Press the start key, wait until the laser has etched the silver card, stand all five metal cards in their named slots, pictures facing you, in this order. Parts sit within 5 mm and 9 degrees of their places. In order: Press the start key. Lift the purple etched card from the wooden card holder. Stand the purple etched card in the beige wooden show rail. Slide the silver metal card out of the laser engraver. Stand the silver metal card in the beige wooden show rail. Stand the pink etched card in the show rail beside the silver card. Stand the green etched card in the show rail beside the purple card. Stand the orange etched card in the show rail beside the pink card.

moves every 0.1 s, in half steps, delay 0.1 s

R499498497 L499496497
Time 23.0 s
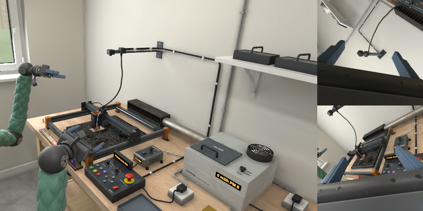C519 R442613469527510596587540472110e420725374 L358593617600509499497543590110e268708615

R499496497 L499494497
R497490497e498496504 L497488497e501496498
R497482497e497488503 L497482497e501488498
R497474497e497480503 L497474497e502482496
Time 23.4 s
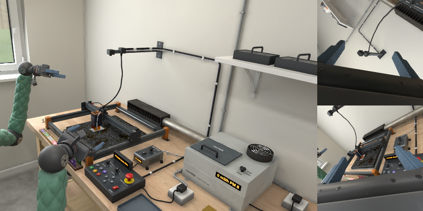C519 R442612469527510596587540472110e420724374 L358592617600509499497543590110e268706615

R499468497e497474503 L500468496e503476497
R499462497e497466503 L500460496e503466499
R499454497e499460502 L499452497e501460498
R497448497e501454503 L497446497e500454500
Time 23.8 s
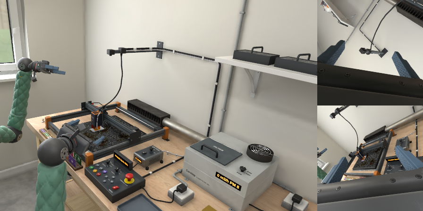C519 R442604469527510596587540472110e420716374 L358584617600509499497543590110e268699615

R498440495e505448504 L497440497e500446504
R500444496e504452506 L497444497e501450503
R499452497e500458504 L499452497e503458499
R499454497e498460504 L500454496e503460499
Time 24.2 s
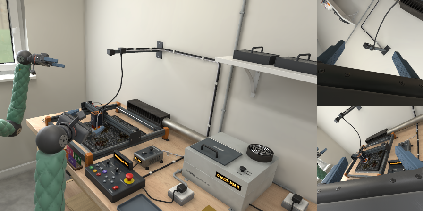C519 R442593469527510596587540472110e421706375 L358573617600509499497543590110e268688616

R499454497e498460504 L500452496e501460498
R497452497e498458504 L497450497e501458498
R497454497e497460503 L497452497e501460498
R498454495e497460503 L497454497e503462497
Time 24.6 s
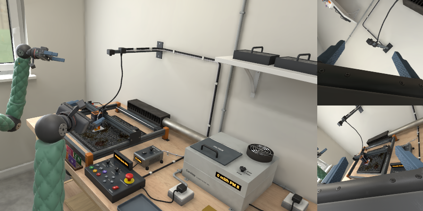C519 R442584469527510596587540472110e421696375 L358564617600509499497543590110e268679616

R500456496e497460503 L500454496e503462499
R499454497e497460503 L499454497e503460499
R499452497e498458504 L497450497e501458498
R497454497e497460503 L497454497e502460496
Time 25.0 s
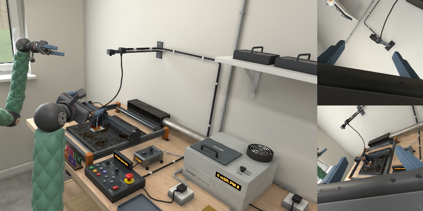C519 R442575469527510596587540472110e421687375 L358555617600509499497543590110e268670616

R497452497e498458504 L498452495e503458499
R497454497e498460504 L500452496e503460499
R500456496e497460503 L499454497e503460499
R500454496e498460504 L499454497e501460498
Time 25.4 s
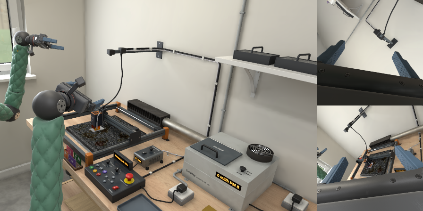C519 R442566469527510596587540472110e421678375 L358546617600509499497543590110e268661616

R499452497e498458504 L497452497e501460498
R497450497e498456504 L498450495e503456499
R497456497e497460503 L498454495e503460497
R498454495e498460504 L497452497e503460499
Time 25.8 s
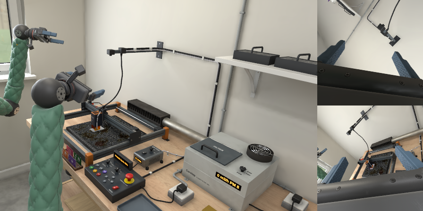C519 R442557469527510596587540472110e421669375 L358537617600509499497543590110e268651616

R500456496e497462503 L497454497e501460498
R499454497e497460503 L497454497e501460498
R497452497e498458504 L498450495e503458499
R497450497e500456504 L497450497e503456499
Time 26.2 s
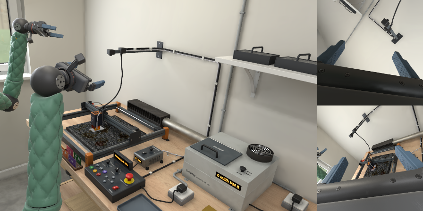C519 R442548469527510596587540472110e421660375 L358528617600509499497543590110e268642616

R498454495e498460504 L499452497e503460499
R500456496e498462504 L500456496e503462499
R500454496e498460504 L498452495e503460499
R497452497e498458505 L498452495e501458498
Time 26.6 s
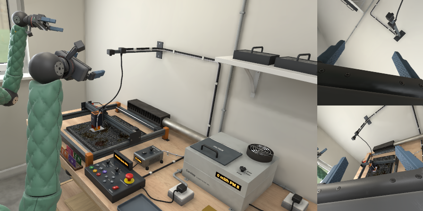C519 R442538469527510596587540472110e421651374 L358519617600509499497543590110e268633616

R497454497e498460505 L497452497e501458498
R497454497e498460504 L497452497e503458499
R497456497e497462503 L497454497e503462497
R498462495e493466501 L500462496e505468493
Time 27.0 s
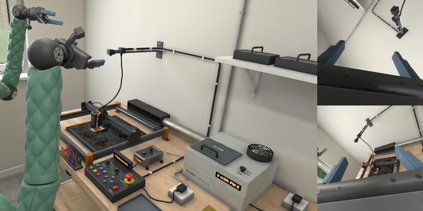C519 R442530469527510596587540472110e421642374 L358510617600509499497543590110e268624616

R500466496e490470502 L500466496e504472491
R500476496e492480503 L498474495e502480495
R497482497e498488505 L497482497e501488498
L497490497e502496501
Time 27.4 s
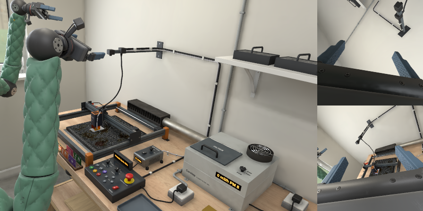C519 R442525469527510596587540472110e419637374 L358505617600509499497543590110e268620615

hold
hold
hold
hold
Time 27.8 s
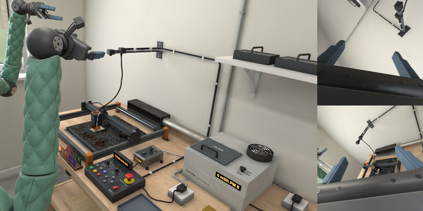C519 R442525469527510596587540472110e420637374 L358505617600509499497543590110e268620615

R498496495
L497494497 B502497500
B505492501
B509485503
B513479504
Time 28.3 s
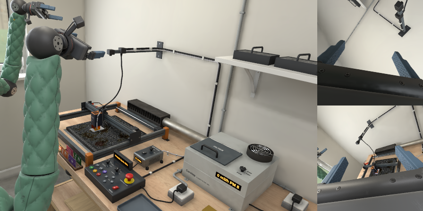C519 R443524468526510596587540472110e423637372 L359505617600508499497543590110e270619613

B517473505
B522466505
B525461506
B528456507
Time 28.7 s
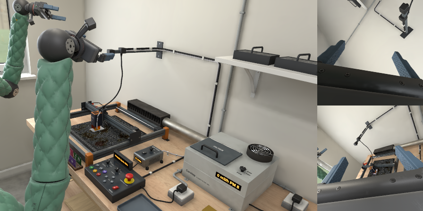C519 R453525462525510596587540473110e432637367 L367505610600509501496543590110e277619606

B531451509
L495496498 B534446509
B536444509
B538441509
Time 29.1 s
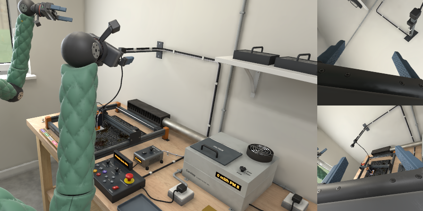C519 R473525451523510597588540475110e458637354 L384505596600509503493543590110e296619588

B539437510
B540436511
B541435511
B541436511
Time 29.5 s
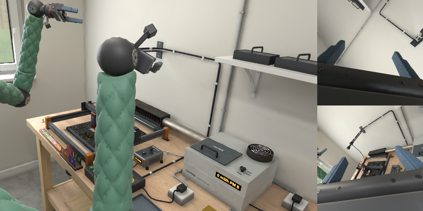C519 R497525439520510598589540478110e485637341 L403505581599509506491543590110e316619570

B541436510
B540438510
B538441510
B536443510
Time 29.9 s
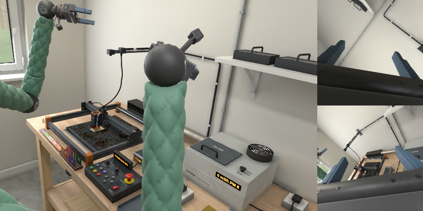C519 R522525427517510598589540481110e512637330 L424505567599509509488543590110e336619553

B534446509
B532449508
B529454507
B526459506
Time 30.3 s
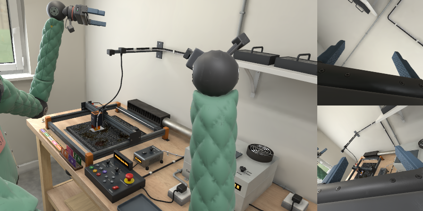C519 R540525419515510598590540483110e530636323 L439505556599509512486543589110e349620543

B522465506
B518471505
B514477504
B510484503
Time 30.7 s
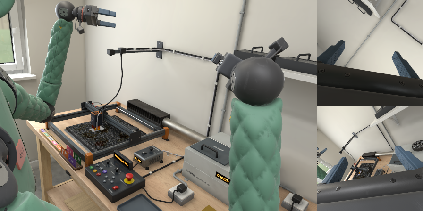C519 R556525412513510599590540484110e548636316 L452505547599509513484543589110e364620532

B506490502
hold
hold
hold
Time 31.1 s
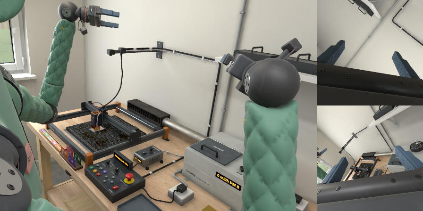C519 R559525411512510599590540485110e551636315 L455505546599509514484543589110e366620530

hold
hold
hold
hold
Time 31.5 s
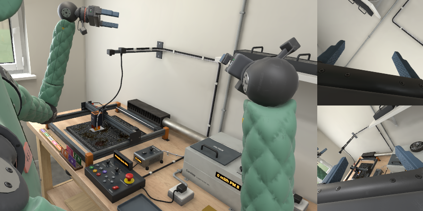C519 R559525411512510599590540485110e551637314 L454505546599509514484543589110e366619530

hold
hold
L508542501505502504500
L520586504507506509500
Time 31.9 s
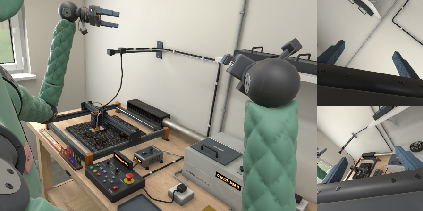C519 R559525411512510599590540485110e551637314 L455505546599509514484542589110e366621529

L524612506508508512500
R502498496 L520608504508508512500
L517614501508508512500e499576443
L512612498509506510500
